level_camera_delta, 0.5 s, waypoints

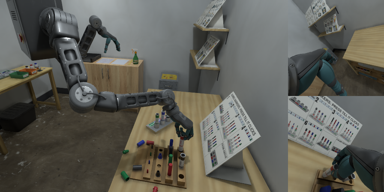R 203 539 648, 0 100 0, 90 0 -43, 15, tips 15 31 124, 24 61 125, 7 61 125, -10 40 61. L -230 249 1249, 0 100 0, -76 0 -65, 96, tips 15 12 123, 21 -106 124, 4 -106 125, -13 -107 122. Camera 669, 1 44 90, 100 -2 0

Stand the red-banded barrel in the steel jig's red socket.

R492443583499483500485t501510497i499495498m500495498r500502496 L500500500500500500500
